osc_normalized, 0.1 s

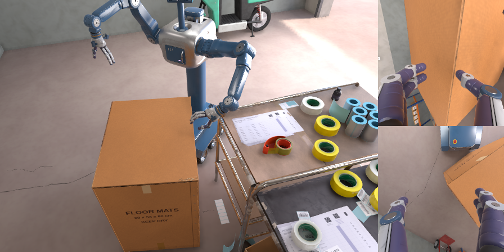R 558 -279 1082, 0 0 -100, 0 100 0, 126, tips 0 -75 146, 12 74 147, -12 74 147. L 583 394 850, 45 -67 -59, -33 49 -81, 57, tips 0 38 145, 12 -36 146, -12 -36 147. Camera 1554 967 1915, -61 -39 -69, -51 86 -4

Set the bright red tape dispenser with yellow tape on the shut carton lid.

[0.000, 0.000, 0.000, 0.000, 0.000, 0.000, -1.00, 0.000, 0.000, 0.000, 0.000, 0.000, 0.000, 0.000, 0.000, 0.000, -0.028, 0.043, 0.068, 0.040, 0.015, -0.056, 0.26, 0.000, 0.000, 0.000, 0.000, 0.000, 0.000, 0.000, 0.000, 0.000]
